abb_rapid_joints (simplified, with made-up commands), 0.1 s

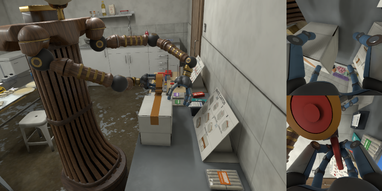R joints -31 65 -106 82 -19 -103 -30, 516 436 989, 96 28 -1, -19 64 -74, 11, tips 0 -15 174, 29 3 180, 22 15 171, -9 -3 170. L joints 50 88 -107 82 125 -69 -96, 709 244 943, -18 -52 -84, 39 74 -54, 160, tips 0 90 179, 90 0 179, 0 -90 179, -90 0 179. Torso joints 354. Base. Camera 1046 -855 1544, -44 79 -43, 89 45 -7
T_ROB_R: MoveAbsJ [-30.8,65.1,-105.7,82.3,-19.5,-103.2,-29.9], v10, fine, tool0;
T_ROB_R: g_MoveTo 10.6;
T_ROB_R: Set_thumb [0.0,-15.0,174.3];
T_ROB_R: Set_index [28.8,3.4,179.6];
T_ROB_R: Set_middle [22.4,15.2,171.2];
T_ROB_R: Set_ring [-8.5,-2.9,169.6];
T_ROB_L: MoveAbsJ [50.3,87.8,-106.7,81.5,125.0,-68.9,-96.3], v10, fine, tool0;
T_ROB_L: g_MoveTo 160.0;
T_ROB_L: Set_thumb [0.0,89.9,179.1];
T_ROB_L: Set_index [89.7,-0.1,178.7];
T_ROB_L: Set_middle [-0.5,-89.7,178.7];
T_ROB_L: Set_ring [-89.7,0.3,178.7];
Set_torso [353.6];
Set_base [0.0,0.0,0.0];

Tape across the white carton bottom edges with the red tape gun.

T_ROB_R: MoveAbsJ [-31.5,64.9,-103.1,82.2,-20.2,-102.9,-25.4], v150, fine, tool0;
T_ROB_R: g_MoveTo 0.5;
T_ROB_R: Set_thumb [-4.0,1.0,163.3];
T_ROB_R: Set_index [-13.7,-13.2,149.5];
T_ROB_R: Set_middle [12.4,-15.2,149.4];
T_ROB_R: Set_ring [15.1,14.0,149.8];
T_ROB_L: MoveAbsJ [50.1,88.2,-107.3,82.1,124.1,-68.0,-95.4], v30, fine, tool0;
T_ROB_L: g_MoveTo 145.0;
T_ROB_L: Set_thumb [0.0,89.4,179.0];
T_ROB_L: Set_index [90.1,0.1,178.7];
T_ROB_L: Set_middle [-1.6,-80.2,180.6];
T_ROB_L: Set_ring [-90.1,0.3,178.7];
Set_torso [354.5];
